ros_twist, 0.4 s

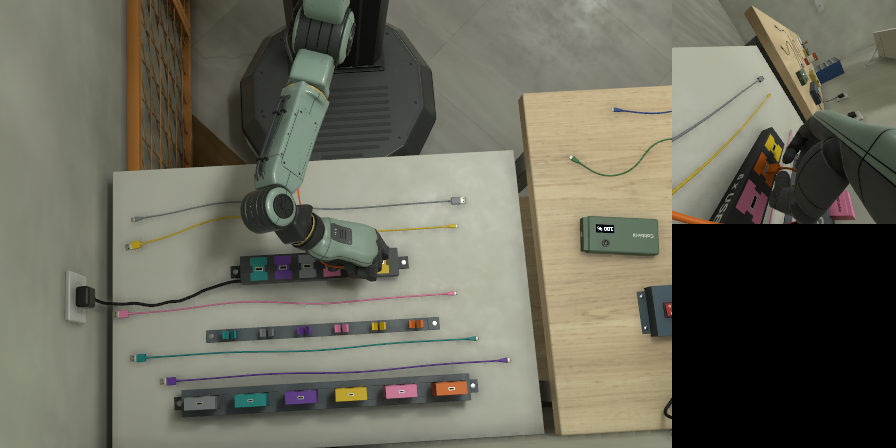R 607 -7 903, 40 9 -91, 1 99 10, 5, tips 22 39 129, 24 73 130, 8 52 90, -14 49 80. Base. Camera 797 -62 2269, -20 2 -98, 6 100 0

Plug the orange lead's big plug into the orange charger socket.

twist: {linear: {x: 0.001, y: -0.001, z: -0.002}, angular: {x: 0.00, y: 0.00, z: 0.00}}
gripper: {position: 0.000}
thumb: {thumb_x: -0.002, thumb_y: 0.008, thumb_z: 0.000}
index: {index_x: 0.002, index_y: -0.017, index_z: 0.000}
middle: {middle_x: 0.000, middle_y: 0.000, middle_z: 0.000}
ring: {ring_x: 0.000, ring_y: 0.000, ring_z: 0.000}
cmd_vel: {linear: {x: 0.000, y: 0.000}, angular: {z: 0.000}}
